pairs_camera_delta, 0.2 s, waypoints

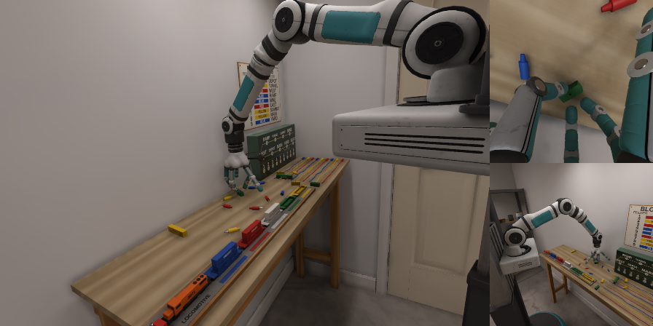R -21 97 1011, 10 97 24, -90 19 -40, 26, tips 0 -21 147, 112 -36 130, 12 17 147, -12 17 147, -113 -37 129. Base. Camera 370, -9 -97 -24

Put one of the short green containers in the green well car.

position x=+0 y=+11 z=+3 rotation rx=-0.1 ry=+0.3 rz=+0.3 grip=+1 thumb thumb_x=+0 thumb_y=+1 thumb_z=+0 index index_x=+2 index_y=-1 index_z=-2 middle middle_x=+0 middle_y=-1 middle_z=+0 ring ring_x=+0 ring_y=-1 ring_z=+0 little little_x=+0 little_y=+0 little_z=+1 | base forward=+0 left=-1 turn_left=+0.0
